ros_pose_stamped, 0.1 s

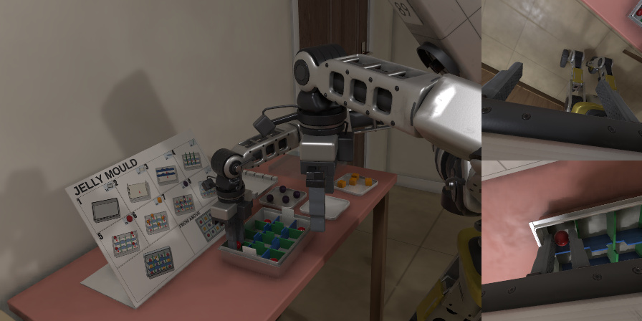R 535 17 50, 0 0 -100, -27 -96 0, 21. L 288 282 315, 0 0 -100, 0 -100 0, 110. Base. Camera 211 890 647, 29 -88 -38, -96 -28 -8
right_pose: {position: {x: 0.5354, y: 0.0171, z: 0.0502}, orientation: {x: 0.990, y: -0.139, z: -0.001, w: 0.002}}
right_gripper: {position: 0.0214}
left_pose: {position: {x: 0.2883, y: 0.2816, z: 0.3154}, orientation: {x: 1.000, y: 0.000, z: 0.000, w: 0.000}}
left_gripper: {position: 0.1100}
base: {forward: 0.0000, left: 0.0000, turn_left: 0.000}

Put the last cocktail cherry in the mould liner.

right_pose: {position: {x: 0.5354, y: 0.0172, z: 0.0372}, orientation: {x: 0.990, y: -0.139, z: 0.002, w: -0.001}}
right_gripper: {position: 0.0199}
left_pose: {position: {x: 0.2883, y: 0.2817, z: 0.3153}, orientation: {x: 1.000, y: 0.000, z: 0.000, w: 0.000}}
base: {forward: 0.0002, left: 0.0001, turn_left: 0.000}
